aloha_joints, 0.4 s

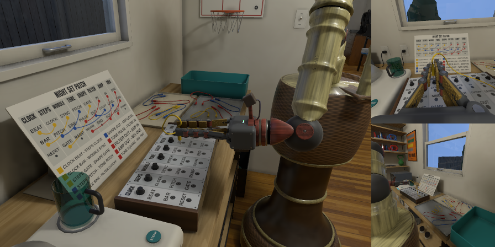R joints -56 46 29 73 -97 78 -32, 647 441 1034, 93 -36 -11, -36 -93 0, 8. Torso joints 287. Base. Camera 687 1012 1318, -7 -90 -42, -100 8 0
[-0.982, 0.795, 0.501, 1.280, -1.698, 1.359, -0.556, 0.06, 0.287, 0.000, 0.000, 0.000]

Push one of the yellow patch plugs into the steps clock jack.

[-0.960, 1.029, 0.458, 1.074, -1.815, 1.391, -0.570, 0.00, 0.287, 0.000, 0.000, 0.000]
